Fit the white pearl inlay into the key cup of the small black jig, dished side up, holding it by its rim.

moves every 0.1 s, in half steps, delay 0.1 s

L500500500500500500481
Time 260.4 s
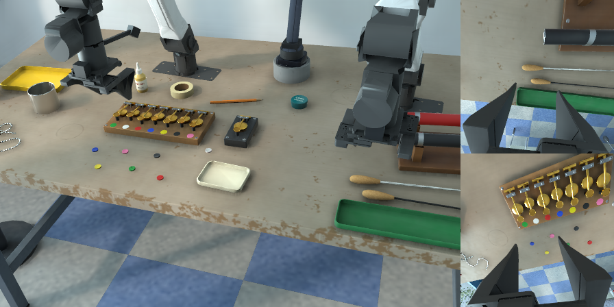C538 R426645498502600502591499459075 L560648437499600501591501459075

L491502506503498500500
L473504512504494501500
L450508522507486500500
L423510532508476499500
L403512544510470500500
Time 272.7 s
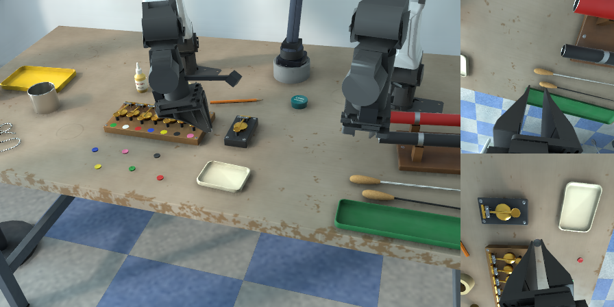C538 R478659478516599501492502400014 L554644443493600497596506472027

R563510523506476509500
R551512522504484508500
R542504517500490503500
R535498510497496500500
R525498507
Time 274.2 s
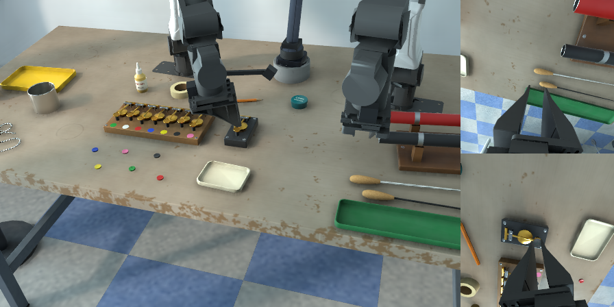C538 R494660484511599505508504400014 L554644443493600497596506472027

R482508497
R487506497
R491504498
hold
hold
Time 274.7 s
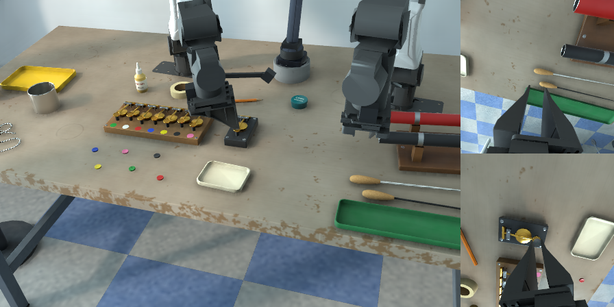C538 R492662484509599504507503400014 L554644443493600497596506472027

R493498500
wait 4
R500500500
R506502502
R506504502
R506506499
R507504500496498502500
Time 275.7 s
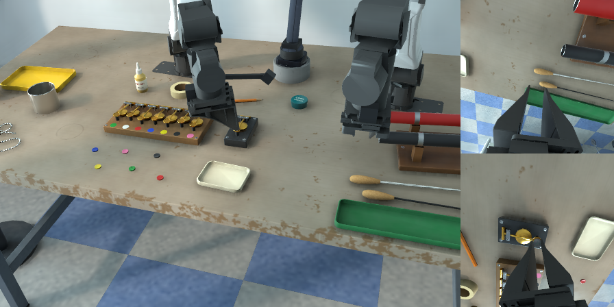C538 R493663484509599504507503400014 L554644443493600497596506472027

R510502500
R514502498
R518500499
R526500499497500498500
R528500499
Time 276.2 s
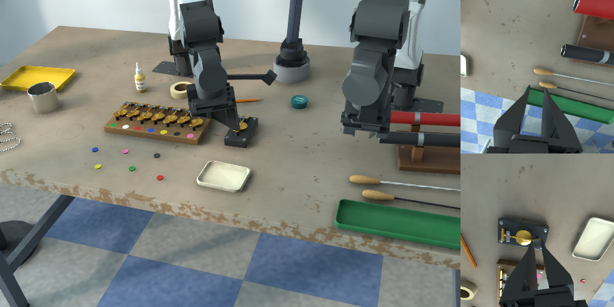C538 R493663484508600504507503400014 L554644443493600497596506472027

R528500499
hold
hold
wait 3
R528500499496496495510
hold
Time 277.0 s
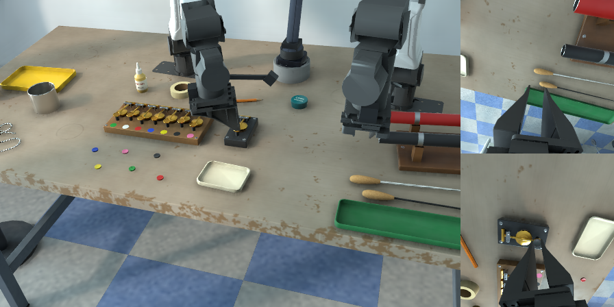C538 R494663484507600503506503400014 L554644443493600497596506472027

hold
hold
R507500498499502494500
R504500498
R500500500
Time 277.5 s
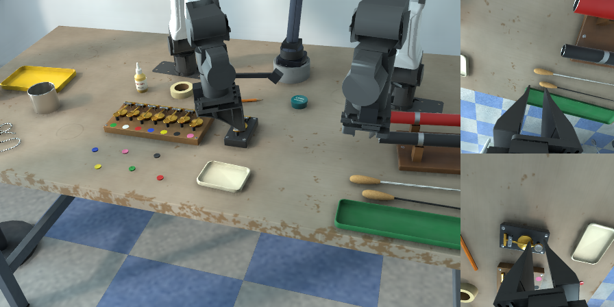C538 R496663484508600502508501400024 L554644443493600497596506472027

R494500501
hold
R496498499
hold
hold
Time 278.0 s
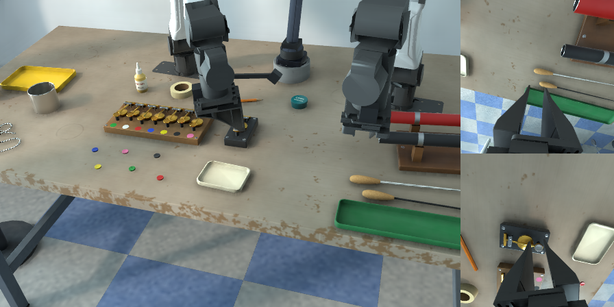C538 R495663484508600503507502400024 L554644443493600497596506472027

hold
R499482494497500498518
R497468490495500496500
R497446490
R497428490
R498418496494500498500
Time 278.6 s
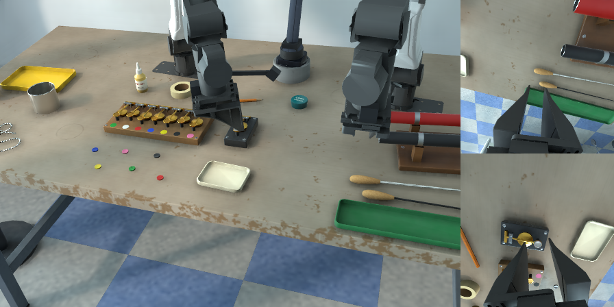C538 R495660484509600503507502400042 L554644443493600497596506472027

R499418502
R498432506
R495446506
hold
hold
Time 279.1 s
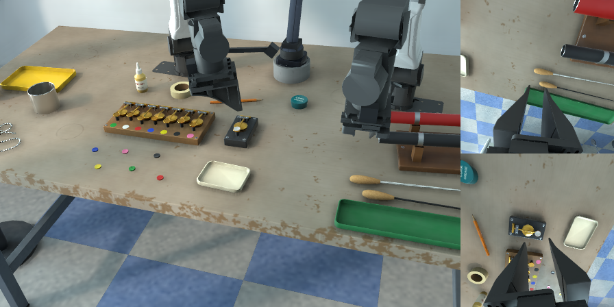C538 R494648485509600502507501400042 L554644443493600497596506472027

R498482499
hold
hold
hold
hold
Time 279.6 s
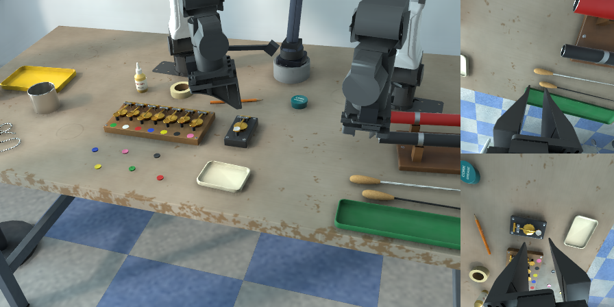C538 R494647485509600502507501400042 L554644443493600497596506472027

hold
hold
hold
hold
hold
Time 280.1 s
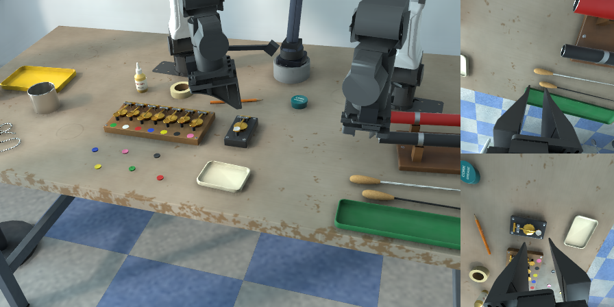C538 R494647485509600502507501400042 L554644443493600497596506472027

done
